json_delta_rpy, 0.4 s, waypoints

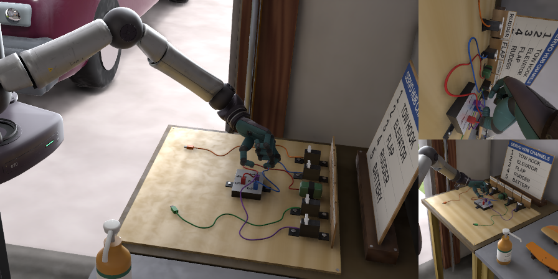R 605 358 56, 31 -80 -51, 94 35 2, 11, tips 18 28 107, 17 66 108, 6 44 74, -10 40 66, -21 39 60. Camera 1027 -842 833, -37 79 -48, 89 45 4

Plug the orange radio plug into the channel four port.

{"arm": {"position": {"x": -65.1, "y": 25.3, "z": 28.5}, "rotation": {"roll": 14.1, "pitch": 7.8, "yaw": 24.0}, "thumb": {"thumb_x": -0.1, "thumb_y": 0.2, "thumb_z": 0.0}, "index": {"index_x": 0.1, "index_y": 0.5, "index_z": -0.8}, "middle": {"middle_x": 0.0, "middle_y": 0.1, "middle_z": 0.2}, "ring": {"ring_x": 0.0, "ring_y": 0.0, "ring_z": 0.1}, "little": {"little_x": 0.3, "little_y": 0.0, "little_z": 0.0}}}
